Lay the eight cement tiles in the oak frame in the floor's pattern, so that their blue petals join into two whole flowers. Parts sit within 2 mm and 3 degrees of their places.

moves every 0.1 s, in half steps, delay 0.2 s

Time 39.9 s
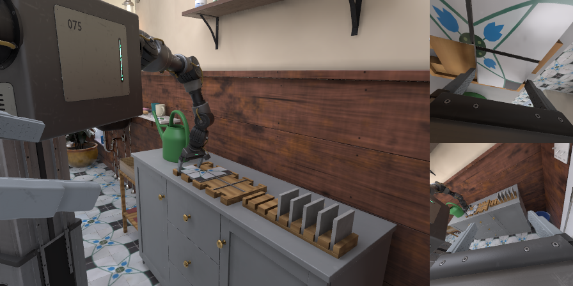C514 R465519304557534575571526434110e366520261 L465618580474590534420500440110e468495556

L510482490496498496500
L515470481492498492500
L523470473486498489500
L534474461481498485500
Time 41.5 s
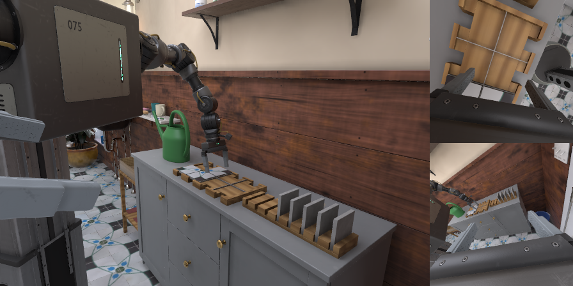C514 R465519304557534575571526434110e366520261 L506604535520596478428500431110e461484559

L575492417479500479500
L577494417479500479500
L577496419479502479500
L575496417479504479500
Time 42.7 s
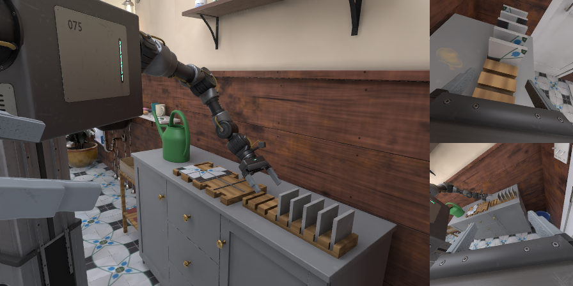C514 R465519304557534575571526434110e366520261 L553604482552557436422500437110e486513542

L513520483490500490500
L506518492494500494500
L502512498
L500504500
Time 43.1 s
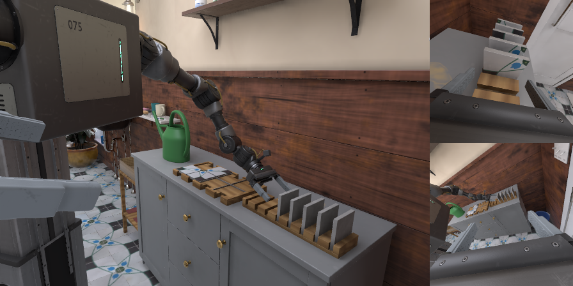C514 R465519304557534575571526434110e366520261 L559608476554545429421500439110e488523537

hold
hold
L502502498
L511512484
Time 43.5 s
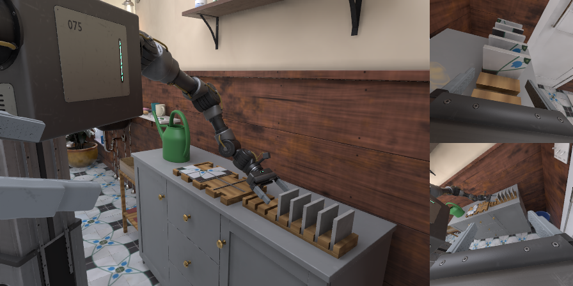C514 R465519304557534575571526434110e366520261 L559609476555544429421500439110e488523536

L521520469
L521520469500498498500
L517514477
L508506488
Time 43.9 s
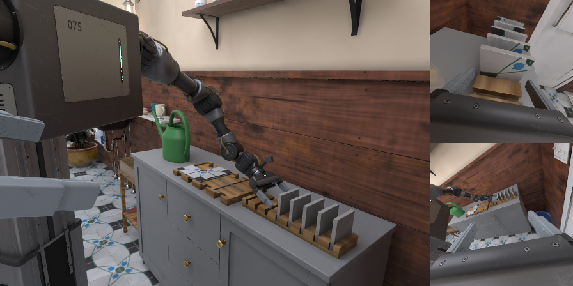C514 R465519304557534575571526434110e366520261 L562612471555544429421500439110e490528532

hold
hold
L500500500
L500502500500500500460
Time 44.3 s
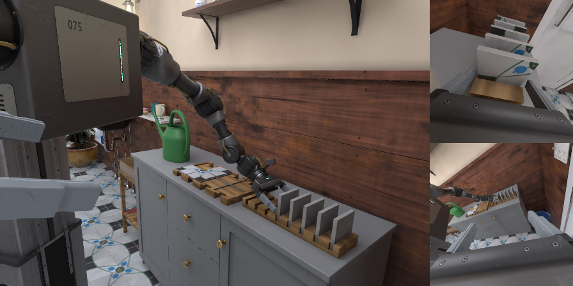C514 R464519304557534575571526434110e366520261 L563613470555543429421500439110e491529531

L500500500500500500460
L500500500500500500460
L500500500500500500460
L500498500500500500490
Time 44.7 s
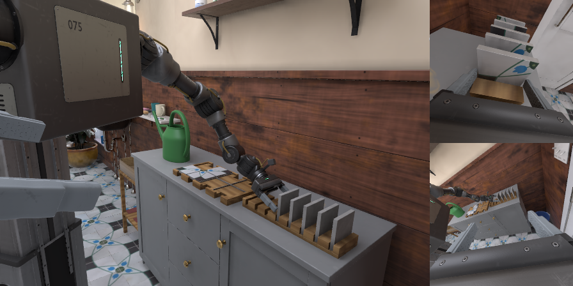C514 R465519304557534575571526434110e366520261 L563613470555544429421500439099e491529531

L500488500500500500490
L500474500500500500490
L500460500
L498454502
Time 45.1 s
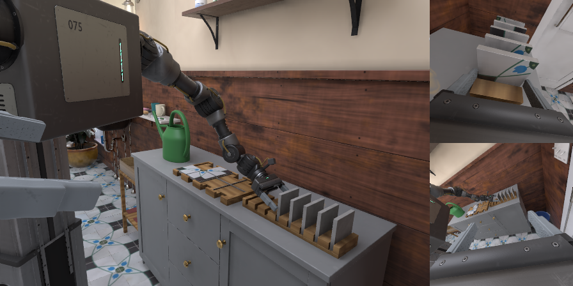C514 R465519304557534575571526434110e366520261 L563611470555544429421500438099e491527532

L491460514504502504500
L481468529510502510500
L470476549515500513500
L459480566519500515500
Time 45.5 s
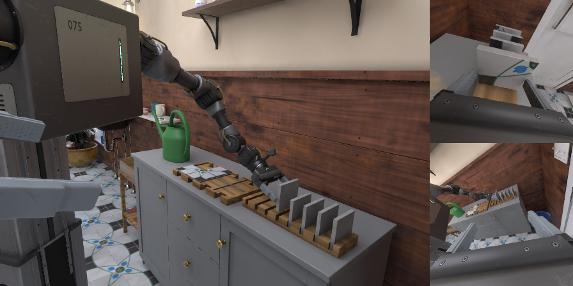C514 R465519304557534575571526434110e366520261 L561603473553549431421500439099e490517538

L449484582521502517500
L443486590521502517500
L440490596521502517500
L440492598523502519500
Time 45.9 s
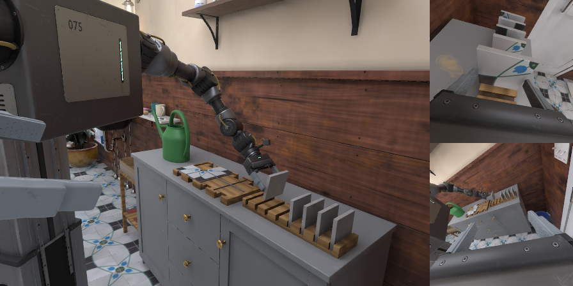C514 R465519304557534575571526434110e366520261 L551599490546565439421500439099e482504548

L440494598523500519500
L440496598521500517500
L438498599519502517500
L440500600519502515500
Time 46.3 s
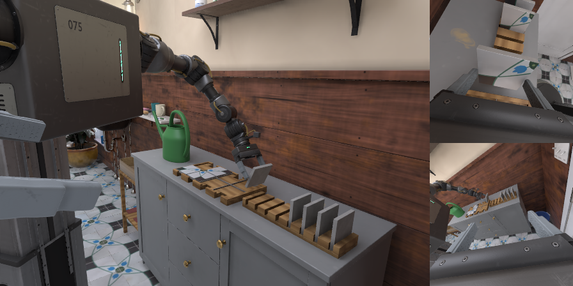C514 R465519304557534575571526434110e366520261 L538598511536579451420499439099e473494554

L440500600521500515500
L438502599521500517500
L440502598521500517500
L440504600521500517500
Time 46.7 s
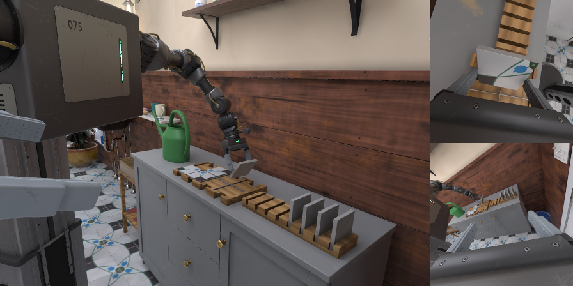C514 R465519304557534575571526434110e366520261 L525599532526590463420498440099e465487557

L438504603521500517500
L438506601523502517500
L438508601525502519500
L440508598525500521500
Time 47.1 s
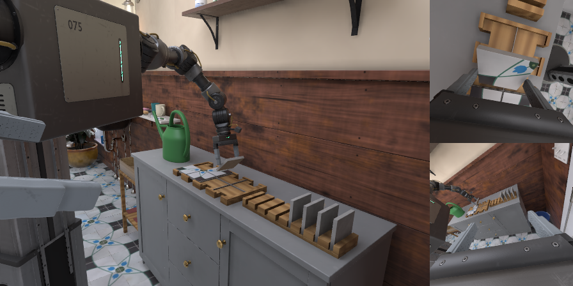C514 R465519304557534575571526434110e366520261 L511600554513597478420498440099e461484558

L440510598527500523500
L442512596529502523500
L444514592529502525500
L449516582529500523500
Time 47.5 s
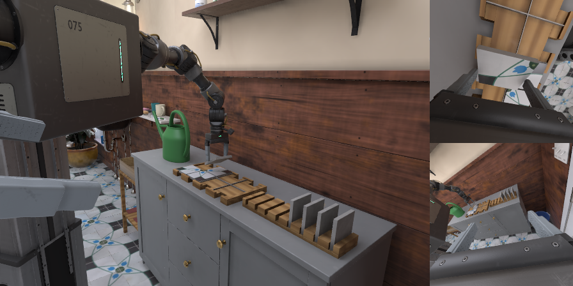C514 R465519304557534575571526434110e366520261 L498602575497600498420496440099e463485558

L457520570529500523500
L466522555529502521500
L476522541525502519500
L483524529519502515500
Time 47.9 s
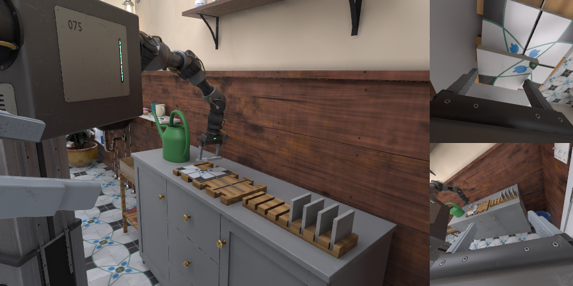C514 R465519304557534575571526434110e366520261 L489606591481596518421495440099e468492556

L491524516512500510500e531530485
L494522508508500506500
L500514502
L498506498
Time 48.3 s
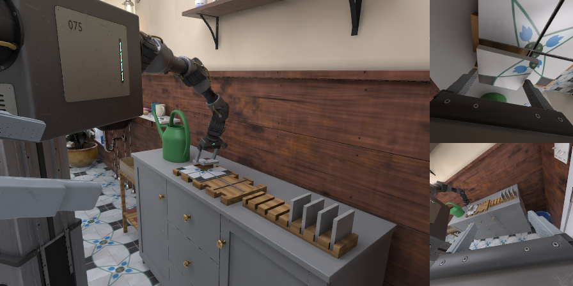C514 R465519304557534575571526434110e366520261 L486612595473592527421495439099e474499553

L500500498
hold
hold
L500500500
L500504500
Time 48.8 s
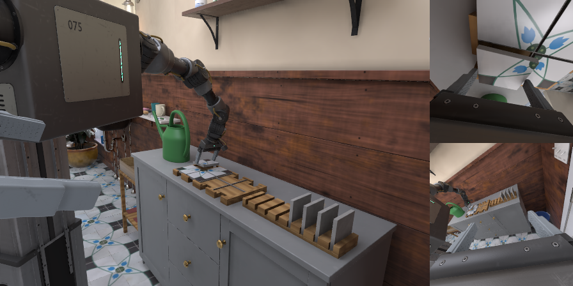C514 R465519304557534575571526434110e366520261 L486613595473592528421495439099e475500552

L500506500
L500508500
L500510500502500498500
L502510500
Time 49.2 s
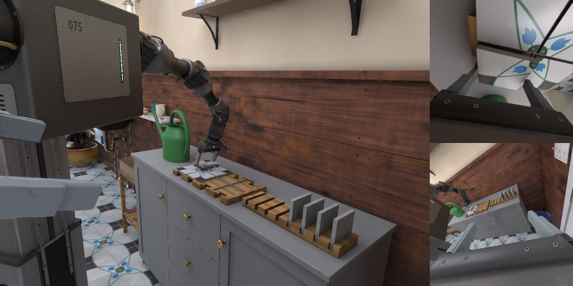C514 R465519304557534575571526434110e366520261 L486614596473592528421495439099e476501552

L502506504
L500502506
L500502506502500502500
L500504502506500504500
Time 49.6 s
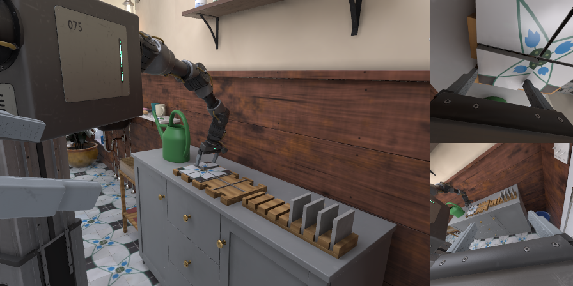C514 R465519304557534575571526434110e366520261 L486616596474592529421496439099e476503551

L500506498508500504500
L500504498506500502500
L500502496
hold
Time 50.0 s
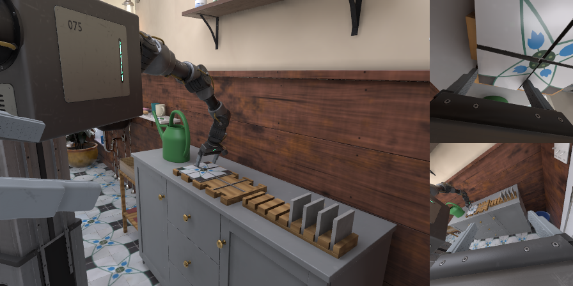C514 R465519304557534575571526434110e366520261 L487618596472590533421497439099e478505550

L498500498
hold
L498502498498500502511
hold
hold
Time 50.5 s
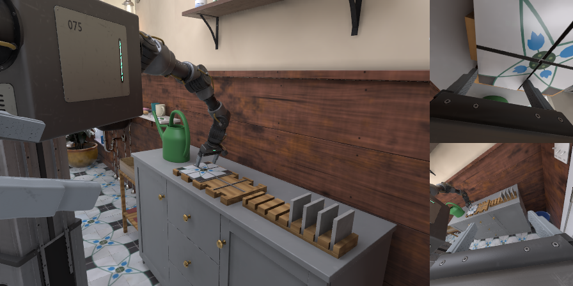C514 R465519304557534575571526434110e366520261 L486618596472590533421498439099e478505550

hold
L496498496
L500486488498500498500
L507472476494500496500
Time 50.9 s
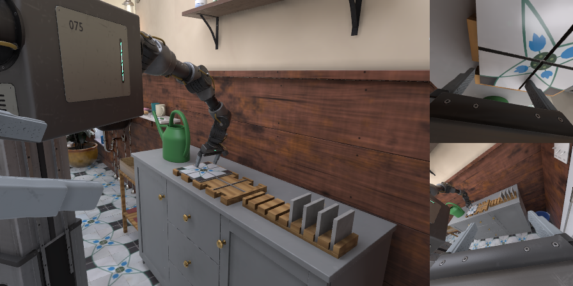C514 R465519304557534575571526434110e366520261 L487618596472590533421497439109e478505550

L521468463486498491500
L532472451479498485500
L541476432475496479500
L553476414471494477500
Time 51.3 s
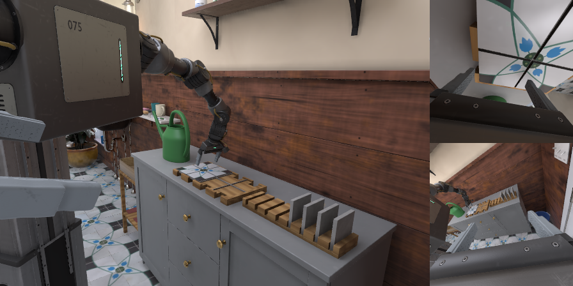C514 R464519304557534575571526434110e366520261 L490613590476594526421497439110e473497553

L560478404471494475500
L562482399471494475500
L564484397471496477500
L564486397471496477500
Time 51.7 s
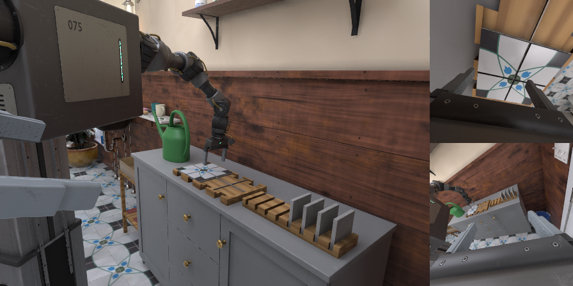C514 R465519304557534575571526434110e366520261 L501608572492600506423498437110e468490556

L564488397473496477500
L564490397473496477500
L564490397475496479500
L564492397477496479500
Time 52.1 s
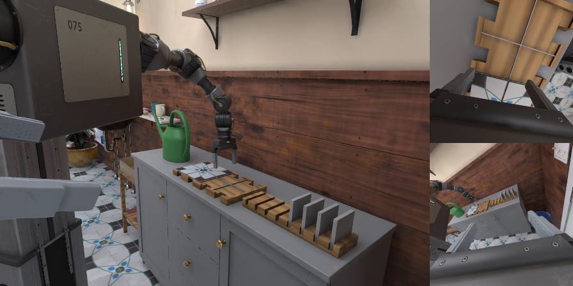C514 R465519304557534575571526434110e366520261 L515605550509599487424498435110e467489557

L562494399477498479500
L562494399477498481500
L562494399477498481500
L564494397479500479500
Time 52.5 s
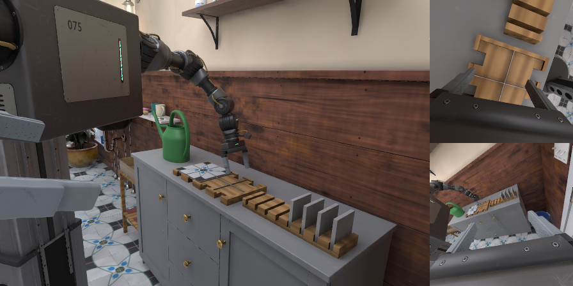C514 R465519304557534575571526434110e366520261 L528603528524592471425498434110e471492555

L562496399479502479500
L562498399477502479500e541534476
L562500401477502479500
L562500399477502479500
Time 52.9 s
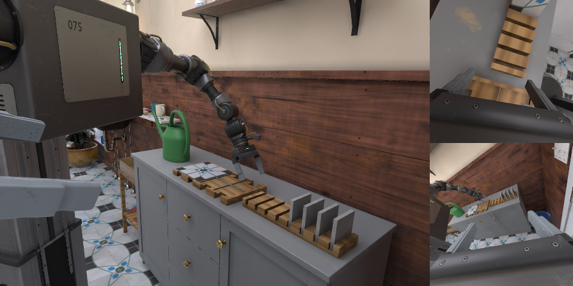C514 R465519304557534575571526434110e366520261 L542602506537582456425499434110e478498551

L558506402475504477500
L560508404473506475500
L555510410473506477500
L547514420475504477500
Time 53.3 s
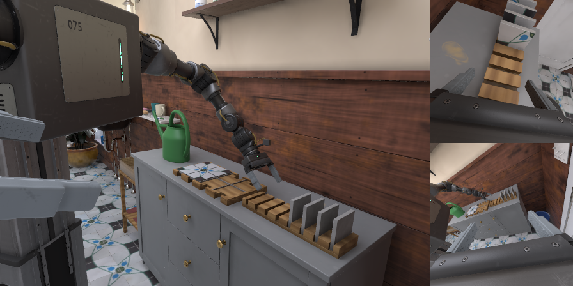C514 R465519304557534575571526434110e366520261 L555603485548566442423499436110e487510543

L536518439477502479500
L526520455479502483500
L515520475486502489500
L508520488492500492500
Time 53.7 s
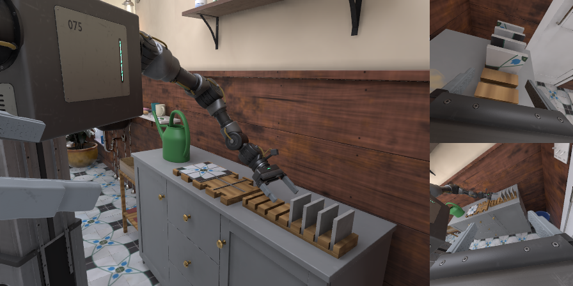C514 R465519304557534575571526434110e366520261 L564606469554546430421500439110e491524533

L502514496
L500508500
hold
hold
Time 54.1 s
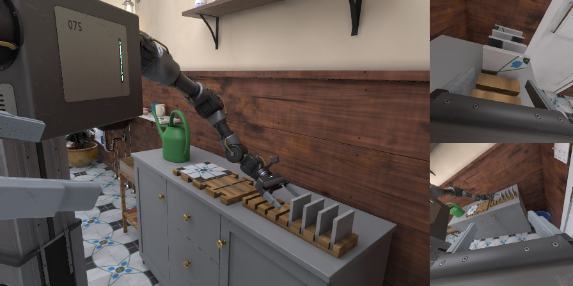C514 R465519304557534575571526434110e366520261 L566609466556540427421500439110e491530530

hold
L511508484
L523516469
L525518467
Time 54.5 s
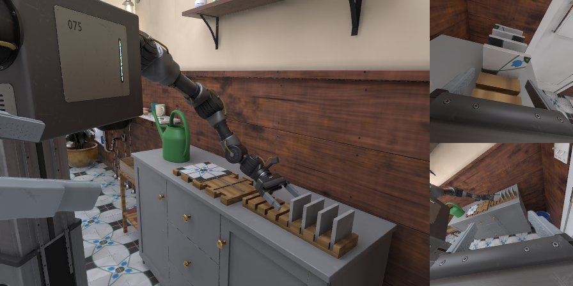C514 R464519304557534575571526434110e366520261 L567610465556540427421500439110e492531529

L517514477500500500500
L508506488
hold
L500500500
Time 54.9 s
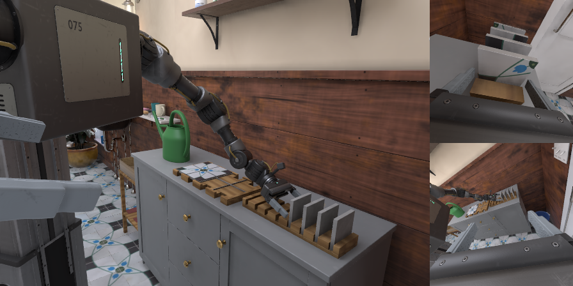C514 R465519304557534575571526434110e366520261 L571613460556540427421500439110e494534523

hold
L500500500500500500460
L500500500500500500460
L500500500500500500460
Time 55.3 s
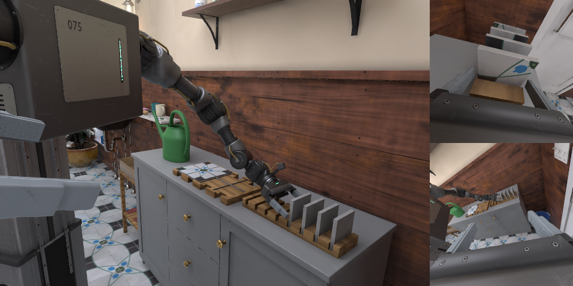C514 R465519304557534575571526434110e366520261 L571613460556539427421500439110e494534523

L500500500500500500460
L500498500500500500490
L500488500500500500490
L500474500500500500490
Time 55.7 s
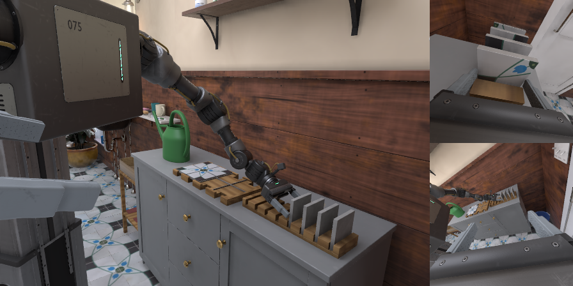C514 R465519304557534575571526434110e366520261 L571613460556540427421500439099e494534523

L500460500
L498454502500500500500
L492460512504500504500
L487466525510502508500
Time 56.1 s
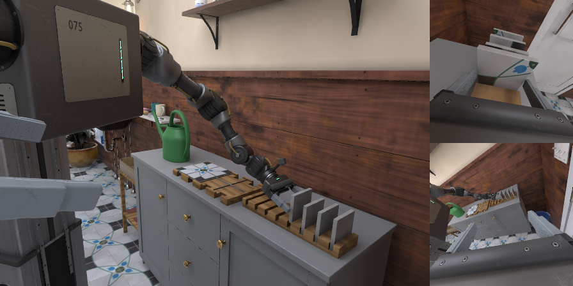C514 R465519304557534575571526434110e366520261 L571606460556540428421500439099e494529528

L478474539517502513500
L470480553521500517500
L457484572525502521500
L449484588527502523500
